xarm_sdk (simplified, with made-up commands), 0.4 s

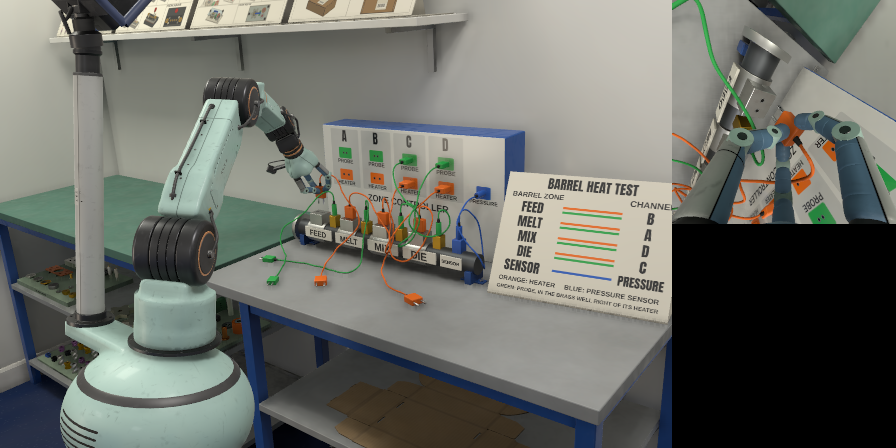R 658 311 965, 54 2 -84, 84 1 54, 15, tips 0 -1 143, 20 10 145, -20 10 145. Base. Camera -675 -977 1443, 70 65 -30, 66 -75 -7
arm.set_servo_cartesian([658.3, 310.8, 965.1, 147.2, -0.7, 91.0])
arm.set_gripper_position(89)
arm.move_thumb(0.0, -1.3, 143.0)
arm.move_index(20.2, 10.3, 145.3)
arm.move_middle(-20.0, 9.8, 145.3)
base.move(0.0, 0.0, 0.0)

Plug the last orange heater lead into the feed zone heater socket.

arm.set_servo_cartesian([642.3, 305.3, 955.8, 147.2, -0.7, 91.0])
arm.set_gripper_position(1)
arm.move_thumb(0.0, 8.7, 137.0)
arm.move_index(-14.7, -2.7, 121.4)
arm.move_middle(15.0, -2.2, 121.3)
